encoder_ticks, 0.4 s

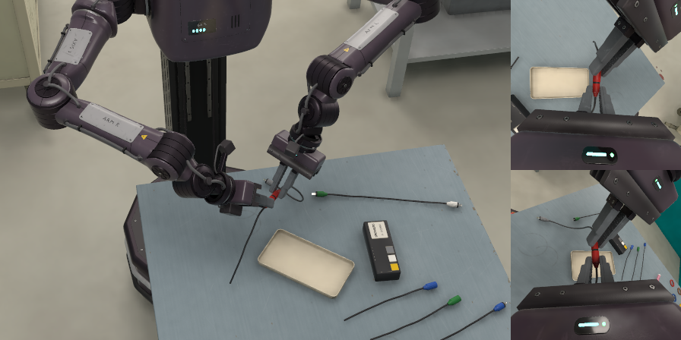R joints 78 37 -81 85 -57 27 1, 536 -1 187, -8 75 -65, 65 54 54, 13. L joints 105 38 -108 105 -52 9 -69, 511 38 188, 16 -41 -90, -77 -62 15, 13. Torso joints 735. Camera 1626 -395 1591, -63 21 -75, 29 96 3
2937,2469,1125,3010,1402,2355,2057,13,3243,2483,823,3246,1453,2156,1268,13,735

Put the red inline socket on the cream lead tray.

2933,2463,1126,3012,1405,2362,2058,0,3246,2496,824,3263,1452,2148,1273,0,735
